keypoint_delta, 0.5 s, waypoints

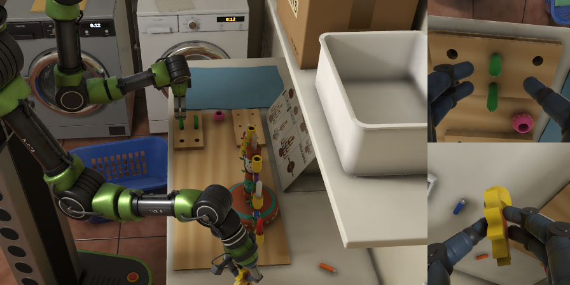R 72 1061 723, 11 99 11, -71 0 71, 11, tips 0 -15 145, 12 12 147, -12 15 146. L -124 1124 1464, 0 100 0, -5 0 100, 51, tips 0 35 145, 12 -34 147, -12 -34 147. Base. Camera 1233, 0 66 75, 100 0 0

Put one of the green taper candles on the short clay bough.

R500500500492499508508499492t500519492i500485494m500481492 L500538500501500475499499519t500489500i500512500m500513500 B500500500
